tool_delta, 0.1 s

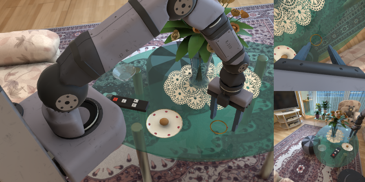R 214 769 564, 0 100 0, 72 0 -70, 74. Camera 1355, -9 72 69, 99 12 0

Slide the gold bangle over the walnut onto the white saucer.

R503501505499501500500
